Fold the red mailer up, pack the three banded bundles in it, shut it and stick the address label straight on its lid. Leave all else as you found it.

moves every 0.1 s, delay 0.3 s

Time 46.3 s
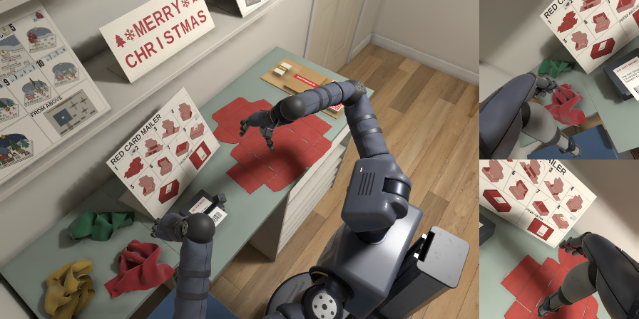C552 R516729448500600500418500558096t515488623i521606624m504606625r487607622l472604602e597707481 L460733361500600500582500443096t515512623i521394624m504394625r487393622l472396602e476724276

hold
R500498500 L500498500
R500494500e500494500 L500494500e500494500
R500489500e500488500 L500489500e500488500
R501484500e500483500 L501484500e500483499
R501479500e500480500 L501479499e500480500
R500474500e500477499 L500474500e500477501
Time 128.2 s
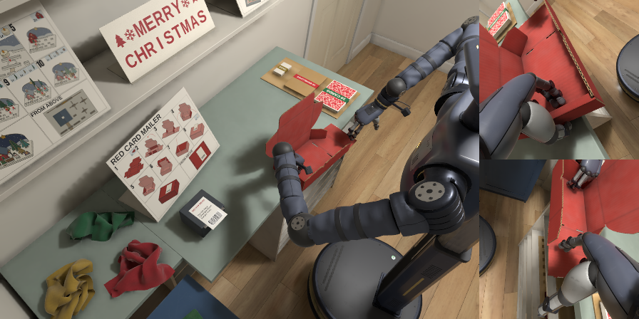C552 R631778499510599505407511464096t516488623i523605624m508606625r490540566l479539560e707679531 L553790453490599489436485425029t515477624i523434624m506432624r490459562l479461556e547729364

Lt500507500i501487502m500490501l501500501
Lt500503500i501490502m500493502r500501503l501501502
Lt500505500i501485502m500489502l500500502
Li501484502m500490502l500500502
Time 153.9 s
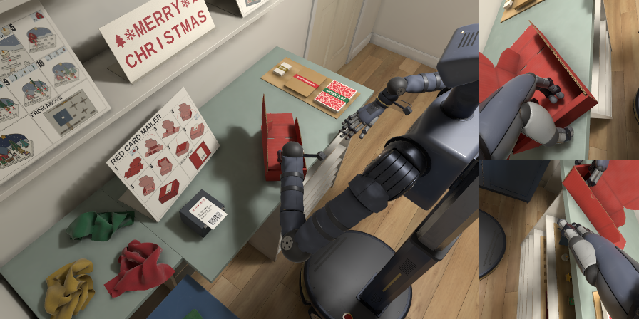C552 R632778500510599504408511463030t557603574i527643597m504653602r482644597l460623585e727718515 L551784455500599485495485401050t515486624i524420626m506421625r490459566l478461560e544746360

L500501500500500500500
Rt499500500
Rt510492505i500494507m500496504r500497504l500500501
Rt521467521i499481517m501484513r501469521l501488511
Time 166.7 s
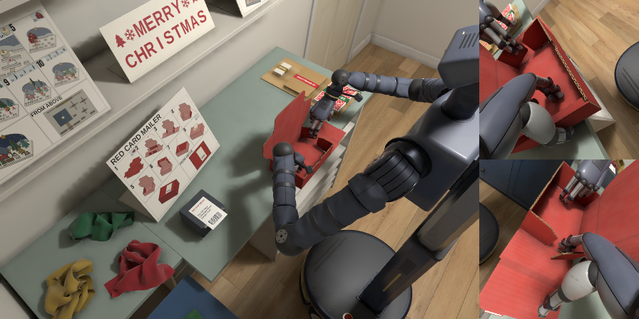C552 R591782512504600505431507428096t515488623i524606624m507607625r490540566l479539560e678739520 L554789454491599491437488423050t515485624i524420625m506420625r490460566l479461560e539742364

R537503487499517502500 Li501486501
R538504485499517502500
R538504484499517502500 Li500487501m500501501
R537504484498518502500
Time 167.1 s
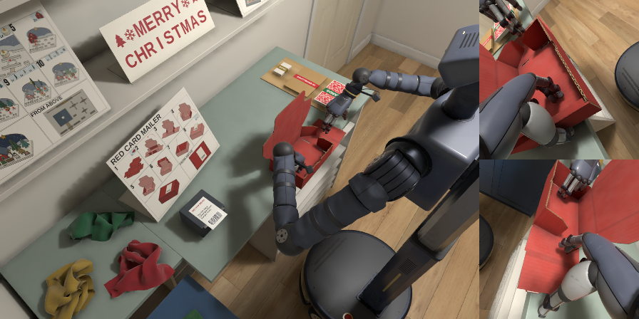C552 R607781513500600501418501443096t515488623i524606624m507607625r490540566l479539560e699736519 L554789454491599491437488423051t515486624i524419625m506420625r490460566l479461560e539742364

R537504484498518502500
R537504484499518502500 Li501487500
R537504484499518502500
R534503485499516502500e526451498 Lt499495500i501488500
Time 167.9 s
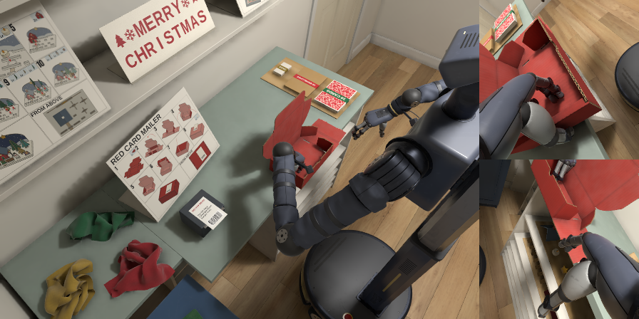C552 R638783498493600500401493491096t515488623i524606624m507607625r490540566l479539560e738708510 L554789454492599491437488423051t515486624i524420625m506420626r490460566l479461560e539742364

Li501489500
R499501502 Lt500494500
Li501489501
Rt501501500
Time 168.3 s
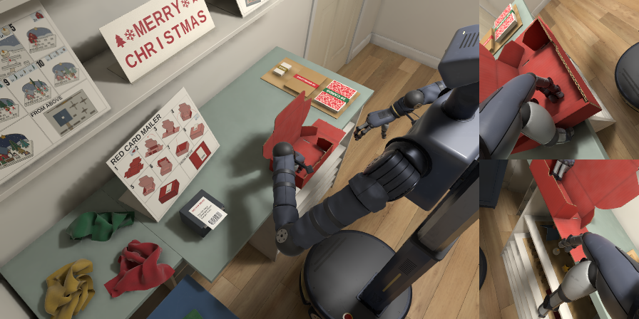C552 R639783498493600499401493493096t515488623i524606624m507607625r490540566l479539560e738705510 L554789454492599491437488423051t515486624i524420625m506421626r490460566l479461560e539742364

Rt521514503i500507497m500504500r500500502
Rt551542496i501520490m499515497r499501520l501497506 Li501490501m501500500
Rt560572477i502527483m499529491r496531550l496510532 Lm501499500
Rt536589457i503529477m498537482r491583543l487546544 Lt499495500
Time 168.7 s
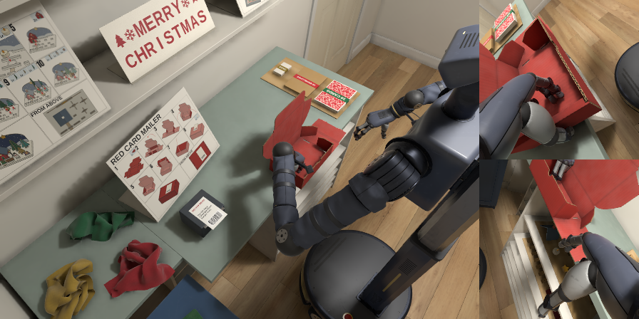C552 R639783498493600499401493493096t515488623i524607624m507607625r490540566l479539560e738705510 L554789454492599491437488423050t515486625i524420626m506421626r490460566l479461560e539742364

Rt497578456i502519482m498526485r493602511l479580522
Rt480548472m499515489r496577483l483570499 Li500490500
Rt481521488m500507493l491541482 Lt499494499
Rt491507496m500505495r500508492l501511492 Li500491500
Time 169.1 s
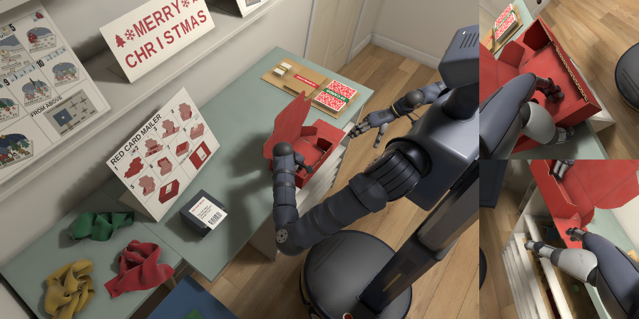C552 R639783498493600499401493493056t581568595i526637604m505641613r484590621l471561601e738705510 L554789454492599491437488423050t515486625i524420626m506421626r490460566l479461560e539742364

R497500504500499499500t493504499m500504496r500502497l501506494
R487499514501496494500l502504496e491523500
R476497524502492490500e480544500
R468495528502489488500t499501499l500502498e465551507
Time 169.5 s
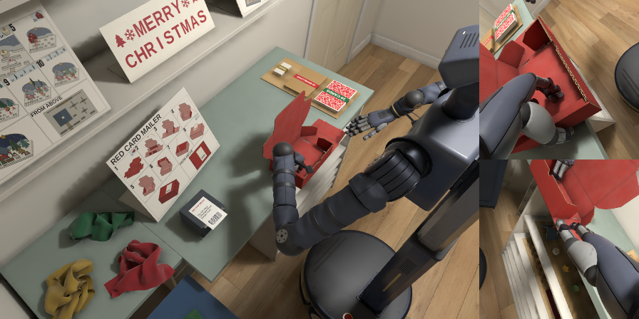C552 R639783498493600499401493493031t559601576i527643597m505652603r482644599l460619589e738705510 L554789454492599491437488423050t515486624i524420626m506421626r490460566l479461560e539742364

R465494531502487487500t501500499e452547514 Li501492500
R463494532503487487500
R463494531504487486500t500500499
R464495525504488486500
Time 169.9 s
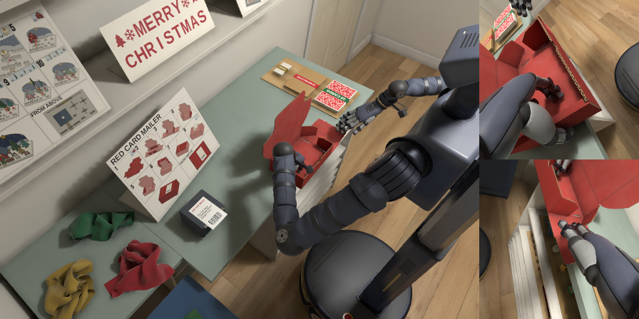C552 R629782508507600502402508480030t555604575i527643597m505654602r482645597l460623585e730720511 L554789454492599491437488423050t515486624i523420625m506421625r490460566l479461560e539742364

R464496518505489486500
R467497507506492488500 Lt500494499i501493501
R472498495505497490500 Lm499500500
R480500481503505493500
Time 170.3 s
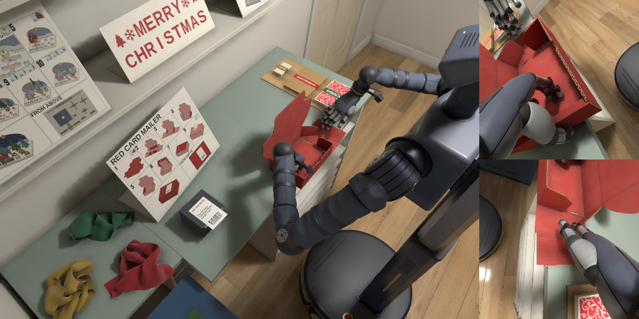C552 R615779519527596510412529463029t555604574i527643597m505654602r482645597l460623585e703733520 L554789454492599491437488423050t515486624i524420625m507421625r490460566l479461560e539742364

R488501467501513497500 Lt500494500
R491502461500517500500
R490503463500519501500
R487503467500519500500i497500501m504503497 Li501493501
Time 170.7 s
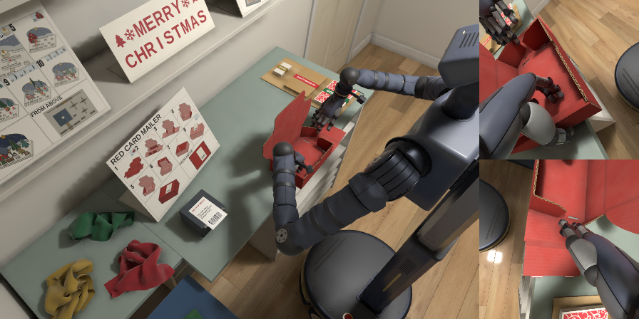C552 R605778515539591516416542466029t555604574i527643597m504653603r482645597l460623585e683737522 L554789455492599491437488423050t515486624i524420625m506421625r490460566l479461560e539742364

R485503470499519499500 Lm501500500
R484503474499517499500i495498503m505504496 Li501494501
R483505478499516500500i495498502m506507492
R481505483499514500500i494498503m507508490 Li500494502
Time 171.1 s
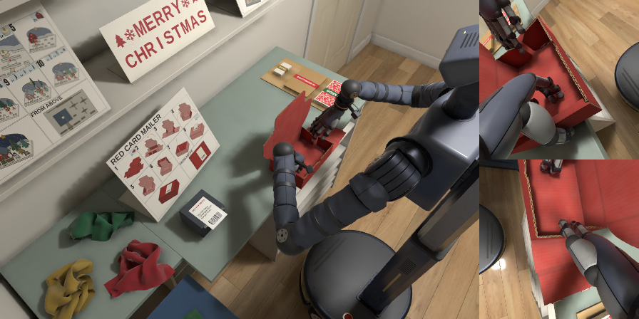C552 R601778499542591505410542491029t555604574i530646594m499649607r482645597l460623585e678743516 L554789455492599491438488423050t515486624i524420625m506421625r490460566l479461560e539742364

R480506489499511499500i493497503m507510489
R479506492499510499500i493496506m508510488
R479506494499510499500i492494508m509511488r500500501 Li501494501
R484504497500508499500i494495506m510507491r500501500 Lt500493499
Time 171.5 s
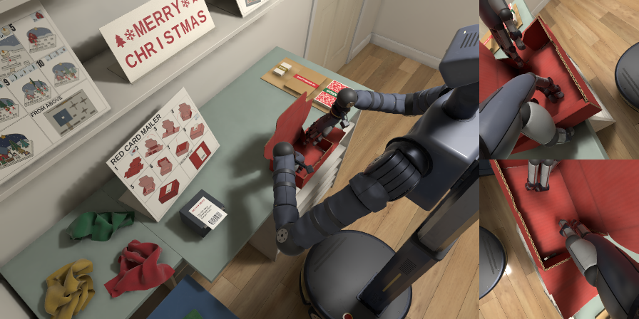C552 R594779489541591494410541513028t555604574i530648590m498646609r482645597l460623585e670749510 L554789455492599491438488423050t515486624i524420626m507421625r490460566l479461560e539742364

R492502499i502499501m507504494
R505498506500497500500m504504495 Lt499493499
R518493513500491501500i504502498m503504495r500499500 Li501494500
R527491522500490501500i502501499m502503497
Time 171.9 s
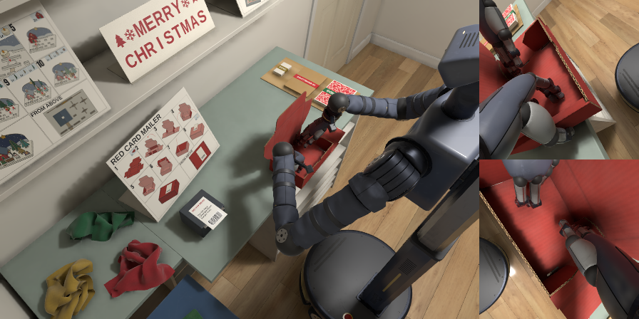C552 R587781486541590489413543524030t555604574i522642599m509655599r482645597l460623585e663750506 L554789455492599491438488423050t515486624i524420626m507421625r490460566l479461560e539742364

R531491529499491501500m501500500 Li501495500
R534493534500493503500m498499502
R537497535500495506500m493498504e555490509
R542504529500496510500m492498503e568490500 Lt499493500
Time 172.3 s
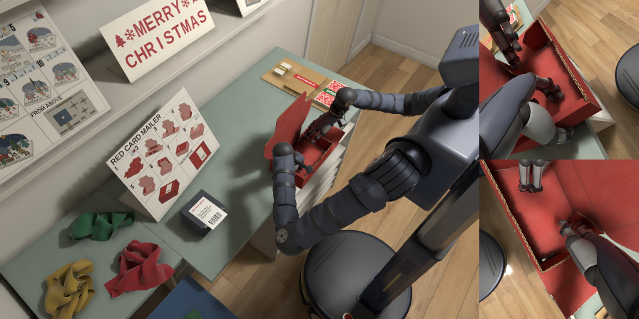C552 R596778492541591494410541514033t555604574i527644597m513659594r482644598l460623585e669749510 L554789455492599491438488423050t515486624i524420626m507421625r490460566l479461560e539742364

R546510520501498513500m494498503
R547514506502501515500m497498503 Li500496501
R543518491502504515500m499497503
R538520482502506514500m500498502 Lt498493499
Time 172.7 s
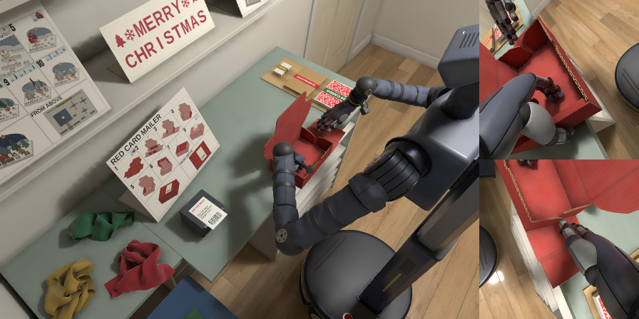C552 R612777505530595497405530507031t555604574i527644597m506656599r482645597l460623585e693744514 L554789455492599491438488423050t515486624i524420625m507421625r490460566l479461560e539743364

R534520480502507513500
R533520479502507512500e545463479
R533520479502507512500e537462483
R530518479501505512500e529470481 Lt499493500
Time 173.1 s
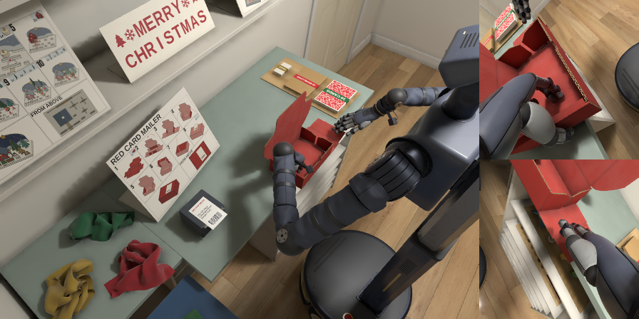C552 R630785501508600499401508514030t555604574i527644597m504653602r482645597l460623585e727731506 L554789455492599491438488423050t515486624i523420625m507421625r490460566l479461560e539743364

R518512486500502507500e517485485
R506505495500501502500e505496494 Li501496501
hold
hold
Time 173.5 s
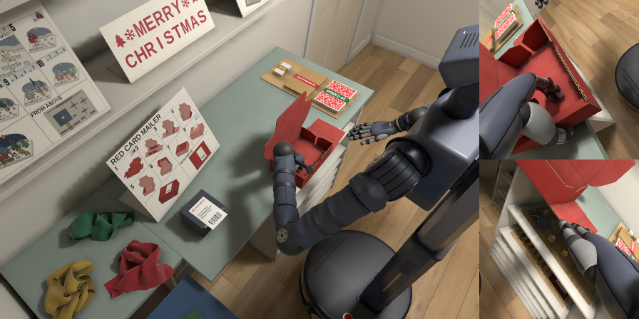C552 R643792492490599502403490522030t555604574i527644597m505654601r482645597l460623585e743716497 L554789455492599491438488423050t515486624i523420625m507421625r490460566l479461560e539743364

Li501497501
hold
R499501502 Lt499492499
R499501503
Li501498500
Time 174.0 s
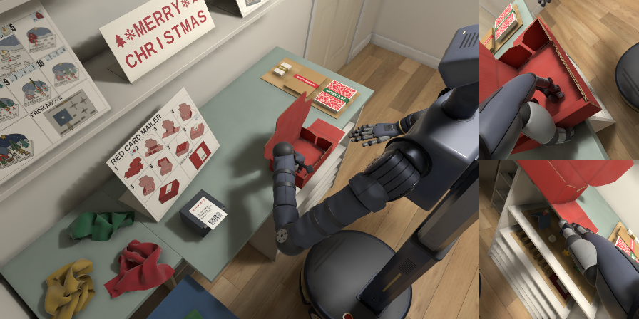C552 R643792491489599502403489523030t555604574i527644597m505654601r482645597l460623585e745715496 L554789455492599491438488423050t515486625i524420625m507421625r490460566l479461560e539743364

hold
hold
R498520496500507500500
R496537492500514501500 Li501499501
R493535493500515501500m500500501
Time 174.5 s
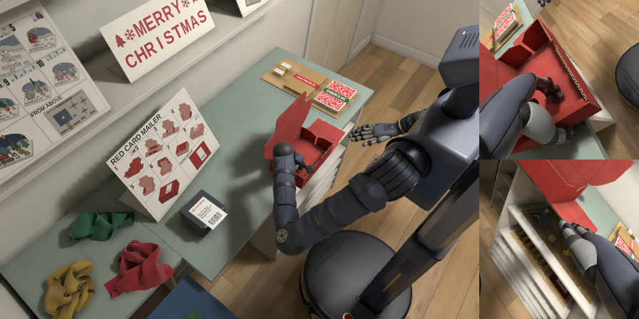C552 R643793492489599502403489523030t555604574i527644597m505654601r482645597l460623585e745715496 L554789455492599491438488423050t515486624i524420625m507421625r490460566l479461560e539743364

R489524498501512500500 Lt499492499i501499502m499499501
R485513505501508500500
R482504509500505500500m500500499
R481500511500504500500m500501498
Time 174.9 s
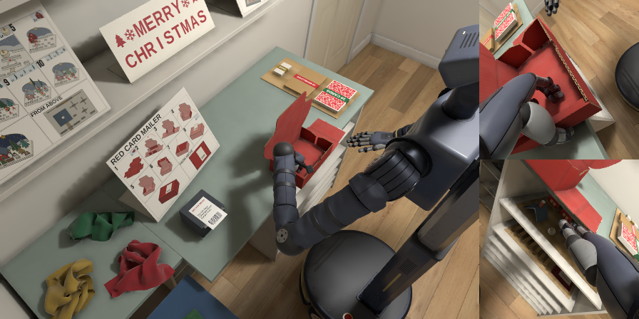C552 R642804489489599504408488538030t555604574i527644597m505654601r482645597l460623585e744729479 L554789455491599491438488423050t515486624i524420625m507421625r490460566l479461560e539743364

R482497511500503500500m500500499 Li500499501
R489488508 Lm501500500
R495478505499498500500m500499501
R499475508499493499500m500500501 Lm501500499
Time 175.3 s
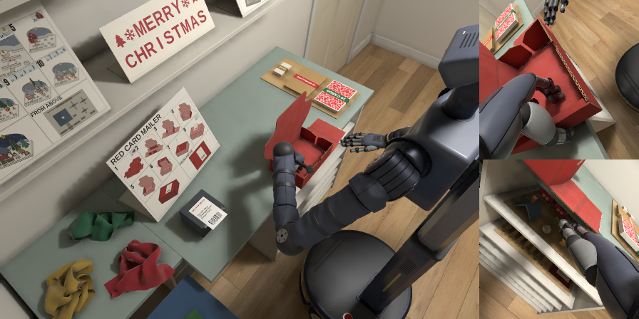C552 R635807492489599506412488546030t555604574i527644597m505654601r482645597l460623585e738739474 L554789455492599491438488423050t515486624i524421626m506421626r490460566l479461560e539743364

R501477511499488497500m499500500
R502478512499485496500i500501499m499501499
R501478512498483495500i500501499 Li501499500
R499477511498482494500 Lt500491499
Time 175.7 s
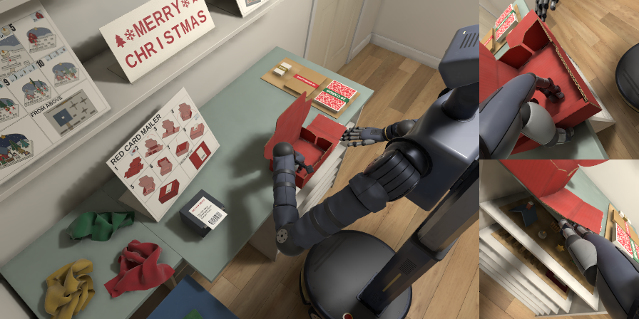C552 R632799495490599505411489543029t555604574i527644597m505652603r482645597l460623585e738737482 L554789455492599492438488423050t515486624i523421626m507421625r490460566l479461560e539743364

R497476510498482493500i500502497m500501499
R495477510499483493500i500502498
R492477511499483493500
R488478511499482493500i501502496
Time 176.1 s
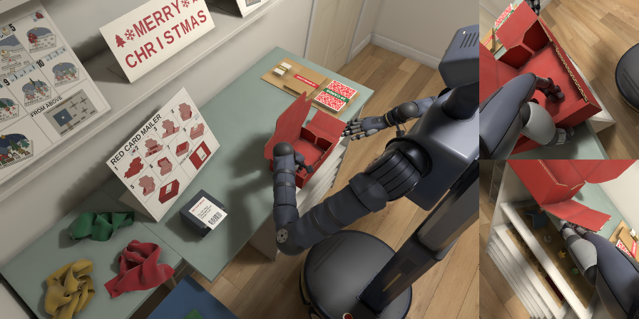C552 R634790499497600501402497520029t555604574i526642599m504653603r482645597l460623585e736722503 L554789455492599491438488423050t515486624i524421625m507421625r490460566l479461560e539743364

R483479511500482494500 Lt499491499
R480481511500482495500i500502496
R478483511500483495500i499504494
R478487510500484497500i499504495
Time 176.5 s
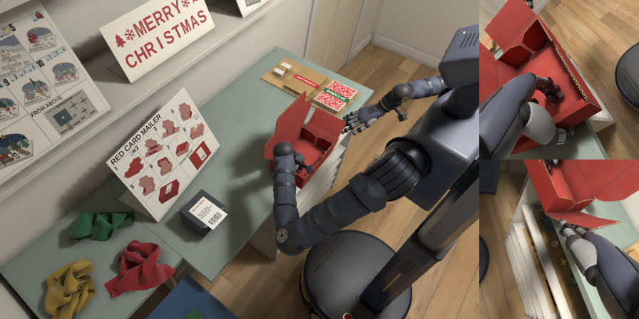C552 R632780503508600501401508494028t555604574i527641600m504654602r482645597l460623585e729716515 L554789455492599491438488423050t515486624i524420625m507421625r490460566l479461560e539743364

R479492509499485500500i500505495 Lt499490500
R479496509498486503500i500505494
R479500509497487505500
R480502509496488506500i500501499 Li500500501
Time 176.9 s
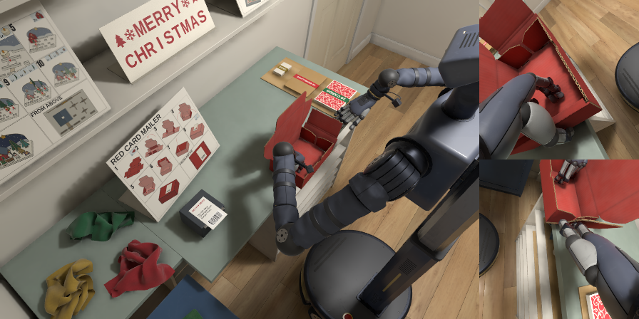C552 R624772507514599505406515469029t555604574i526643596m504654602r482645597l460623585e717722520 L554789455492599491438488423050t515486624i524420625m507421625r490460566l479461560e539743364

R480502509496488506500i501501500
R480502510497488506500i501499501 Li500501502
R481502509497488505500
R488502506498493503500i500498503
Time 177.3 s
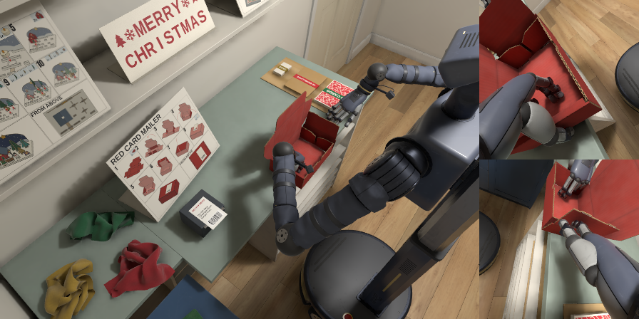C552 R615771511507600503414508450031t555604574i526646592m504654602r482645597l460623585e709726522 L554789455492599491438488423050t515486625i524420625m507421625r490460566l479461560e539743364

R495501503i500498503 Lt499490499
hold
hold
R499501501500500500500t503498501i499498502m500500499 Li501500500
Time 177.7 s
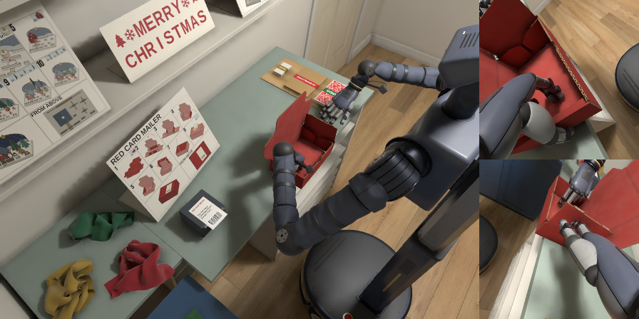C552 R608772514500600500423500437030t555604574i527645594m504653603r482645597l460623585e702729523 L554789455492599492438489423050t515486625i524421626m507421625r490460566l479461560e539742364

Rt519481512i499491511m501494506r500492508l500498502 Li500500499
Rt522453530i498482517m501484513r502452523l502481515
Rt501424545i498473522m502469520r506409505l511438515
Rt457409541i498472518m502461516r507408467l517420486 Lt499491499
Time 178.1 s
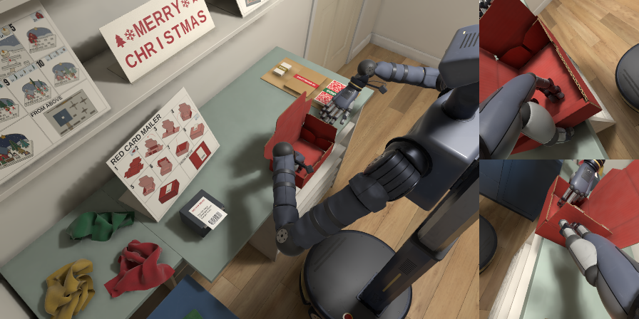C552 R608772514500600500423500437029t556603574i527643597m504653603r482645597l460623585e702729523 L554789455492599492438489423050t515486625i524421626m507421625r490460566l479461560e539743364

Rt441427523i499481510m501471509r505443447l514438460 Li500502501
Rt457458506m501482503r502483461
Rt481479497m500491501l505498481
Rt491491497r501500496l502500495
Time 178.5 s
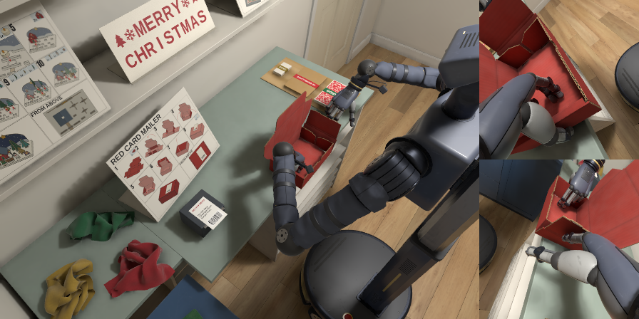C552 R608772514500600500423500437071t565534618i525616620m506622623r488557606l468564601e702729523 L554789455492599491438488423050t515485625i524420625m507421625r490460566l479461560e539743364

Rl501500498
Rr500500499 Lt500491498i500502501
Rm501501500
Rt499500500m501502499
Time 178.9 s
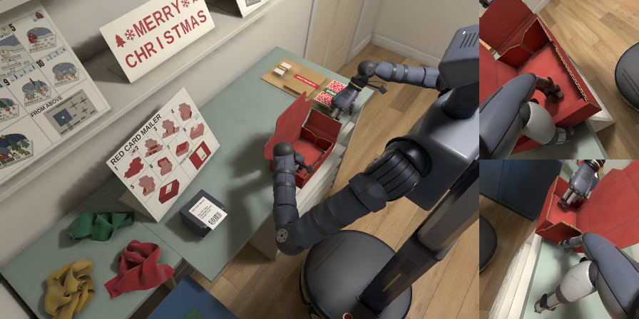C552 R608772514500600500423500437096t520489624i524606624m506603626r490540567l478539561e702729523 L554789455492599491438488423050t515486625i524420625m507421625r490460566l479461560e539743364

Rm501503499 Lt500491499i501502501
Rm500503499
Rm500503500
Rm500503500
Lt499490500
Rm499502500 Li500502502
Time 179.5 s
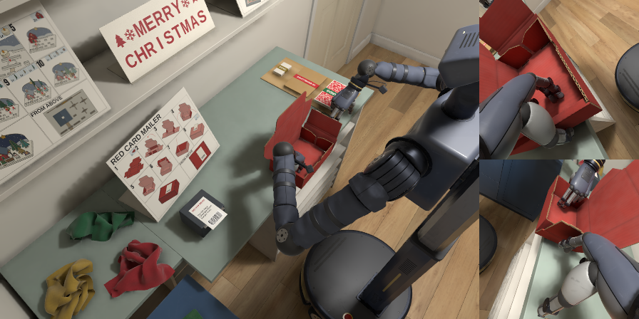C552 R608772514500600500423500437096t515488623i524606624m507605625r490540566l478539560e702729523 L554789455492599491438488423051t515487624i524421625m507421625r490460566l479461560e539743364

hold
R497499500500499500500t500510502i500496501m499496500 Lt499489499
R490493498500494500500t500518502i500488501m500487500
R482486496500489500500i500487501 Li500501500
R479482494500487500500t500511500i500488500m500488500
R479484493500488499500t500510500i500489500m500488500
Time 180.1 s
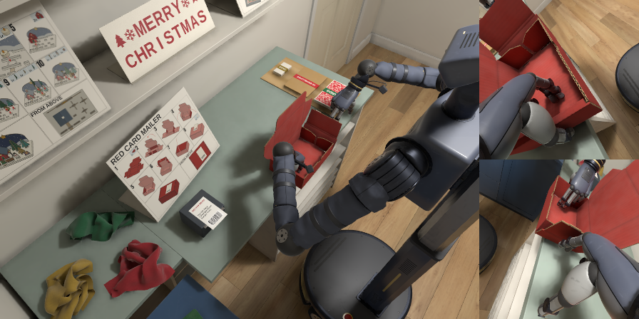C552 R608772514500600500423500436096t515489623i524605625m506607625r490540566l478539560e702729523 L554789455492599492438489423050t515486625i524421626m507421625r490460566l479461560e539743364

R481489490500492499500t500513500i500488500m500488500 Li500501500
R483494487500496500500t500507500i500488500m500488500
R485497485t500504500i500490500m500493500 Li500501500
R486499484t500502500i500495500m500495500 Lt500489499
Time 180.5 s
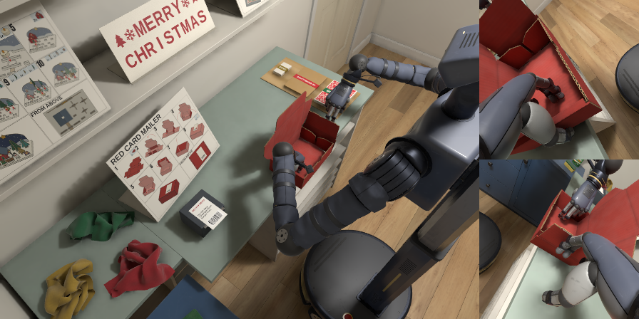C552 R600765511500600500435500424067t515507625i524589625m506590625r490540566l478539560e690730526 L554789455492599492438489423050t515486624i524421626m507421625r490460566l479461560e539743364

R485501484i500497500m500497500
R485503484t500503500
R486504484t500507499i499495499m500496499r500500499
R486505485t501516497i499492499m500492498r500500497l501500497
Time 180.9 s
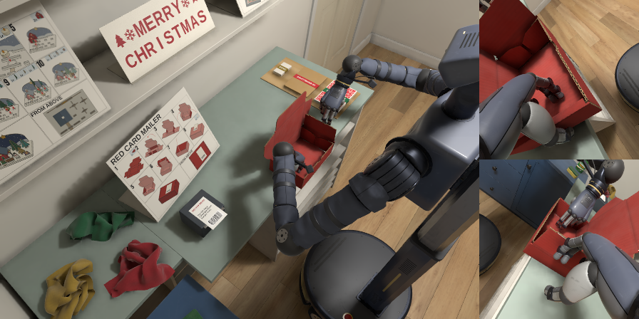C552 R594763504500600500438500422047t515515625i524576626m506577625r490540566l478539560e683732526 L554789455492599491438488423050t515486624i524420625m507421625r490460566l479461560e539743364

R487507487t500500499i500501500m500502501r500500501l501500500
R489509489t500496501m500506502r500500501
R491510491m500510502
R492511492t500496501m501509501
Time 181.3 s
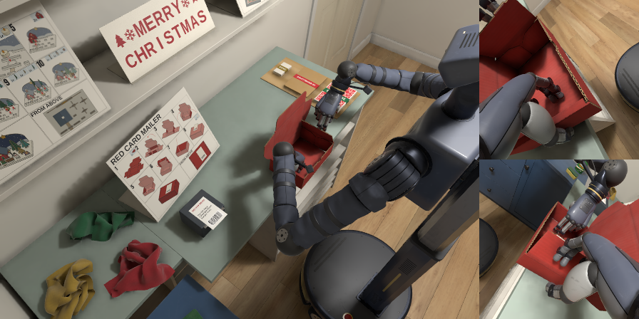C552 R588764497500600500438500422033t515523624i523572625m506570624r490540565l479539559e677734524 L554789455492599491438488423050t515486624i524420625m507421625r490460566l479461560e539743364

R493511494m501507501
R494511495 Li501502500
R496512497
R497513499500500499500i500503501m500504501
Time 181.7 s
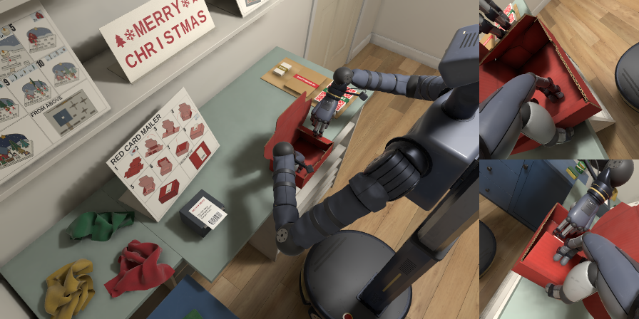C552 R585768493500600500438500422040t515519625i523573625m506575625r490540566l479539560e673736522 L554789455492599491438488423050t515486624i524420625m507421625r490460566l479461560e539743364

R498515500501500498500
R498518500504500497500m500503501 Li500503501
R498520500508500494500m500501501
R498519500511500491500i500499499
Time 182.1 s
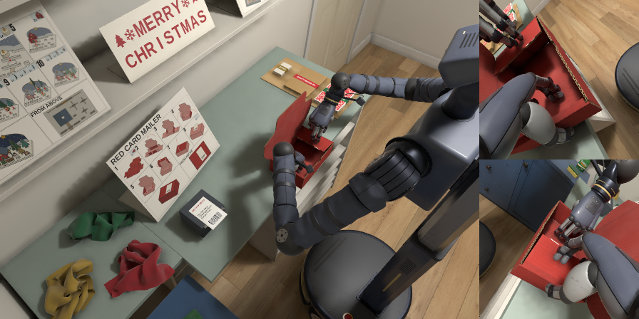C552 R583772491500600500438500422042t515518625i524575625m507577625r490540566l479539560e672738521 L554789455492599491438488423050t515486624i524420625m507421625r490460566l479461560e539743364

R498518500513500489500m500499500 Li500503501
R498516500513500489500
R499509501508500493500i500499500m499498500
Rm499498500 Lt499489499
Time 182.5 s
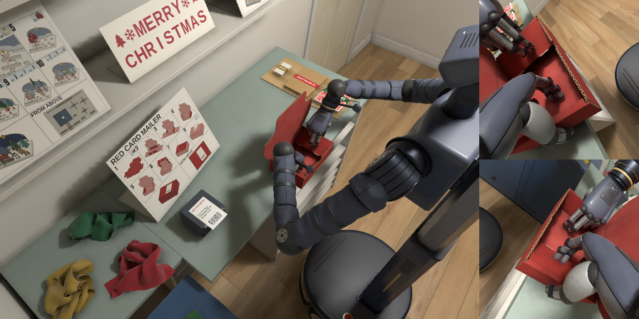C552 R583779491508599510438513422044t515518625i524576626m507579626r490540566l479539560e668739520 L554789455492599491438488423050t515486624i524420625m507421625r490460566l479461560e539743364

R499501502501500500500m499497500 Li500504501
R499501502m500497499
Rm500496499
R499502502t500505500m500498499
